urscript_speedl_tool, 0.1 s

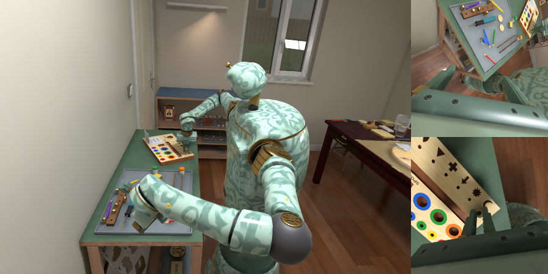R -71 681 1299, 0 98 21, 100 0 0, 14. L -114 515 568, -8 80 60, 62 -43 66, 105. Base. Camera 735, 3 41 91, 100 -6 0

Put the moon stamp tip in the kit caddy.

speedl(in_tool([-0.004, -0.001, 0.018, 0.00, 0.00, 0.00]), a=5) # right
rq_move(226) # right
speedl(in_tool([0.000, 0.000, 0.000, 0.00, 0.00, 0.00]), a=5) # left
rq_move(11) # left
set_base([0.000, 0.000, 0.00])
